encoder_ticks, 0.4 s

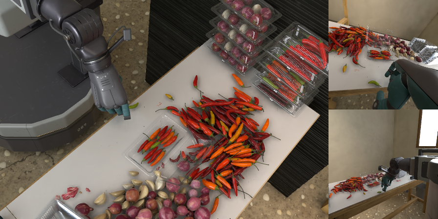R joints -91 87 9 -5 -54 38, 25 601 645, -29 3 -96, 49 86 -12, 21, tips 16 20 105, 16 76 105, 6 36 87, -9 31 78, -18 32 71. Torso joints 368. Camera 356 958 1423, -43 -30 -85, -68 73 8
1015,3043,9,1993,1430,2485,21,16,20,105,16,76,105,6,36,87,-9,31,78,-18,32,71,368

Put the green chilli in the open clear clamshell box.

999,3012,13,1974,1489,2500,11,17,27,104,18,69,105,7,36,87,-9,32,78,-18,33,71,368
